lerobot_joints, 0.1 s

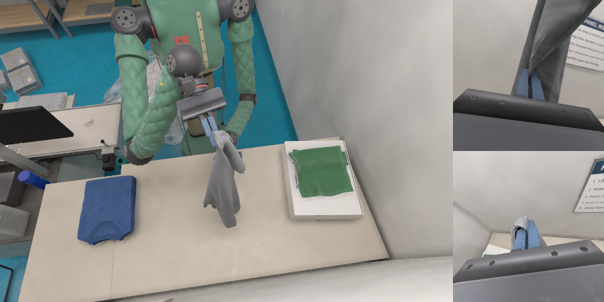R joints 66 13 -28 115 18 -109 32, 826 -81 811, 88 7 -47, 8 -100 0, 3. L joints 13 5 -31 114 -38 -26 43, 790 -35 426, 94 -26 23, -27 -96 0, 4. Torso joints 925. Base. Camera 1111 -133 1313, -44 12 -89, 32 95 -3
{"right_j1.pos": 66.0, "right_j2.pos": 13.3, "right_j3.pos": -28.2, "right_j4.pos": 114.6, "right_j5.pos": 17.9, "right_j6.pos": -108.6, "right_j7.pos": 32.2, "right_grip.pos": 2, "left_j1.pos": 12.7, "left_j2.pos": 5.5, "left_j3.pos": -30.6, "left_j4.pos": 113.8, "left_j5.pos": -38.3, "left_j6.pos": -25.8, "left_j7.pos": 43.4, "left_grip.pos": 4, "t1.pos": 925.1, "forward.pos": 0.0, "left.pos": 0.0, "turn_left.pos": 0.0}

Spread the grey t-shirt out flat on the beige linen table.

{"right_j1.pos": 66.0, "right_j2.pos": 13.3, "right_j3.pos": -28.2, "right_j4.pos": 114.7, "right_j5.pos": 17.9, "right_j6.pos": -108.6, "right_j7.pos": 32.2, "right_grip.pos": 0, "left_j1.pos": 12.6, "left_j2.pos": 5.4, "left_j3.pos": -30.6, "left_j4.pos": 113.9, "left_j5.pos": -38.4, "left_j6.pos": -25.9, "left_j7.pos": 43.4, "left_grip.pos": 0, "t1.pos": 925.2, "forward.pos": 0.8, "left.pos": -2.6, "turn_left.pos": 0.3}
